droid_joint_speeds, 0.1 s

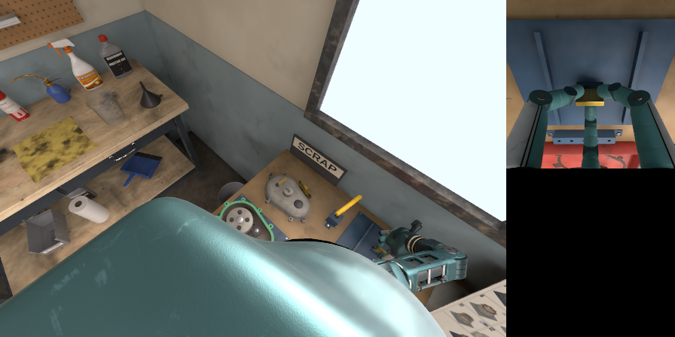R joints 32 35 45 40 -84 82, 522 -191 53, 0 0 -100, -49 -87 0, 23, tips 0 -20 153, 17 10 152, -17 10 152. Torso joints 805. Base. Camera 78 48 864, 36 37 -86, 72 -69 0

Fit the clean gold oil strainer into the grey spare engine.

[0.01, 0.05, -0.12, 0.02, 0.01, -0.05, 0.84, 0.000, 0.000, 0.000, 0.000, 0.000, 0.000, 0.000, 0.000, 0.000, 0.000, 0.000, 0.000, 0.00]
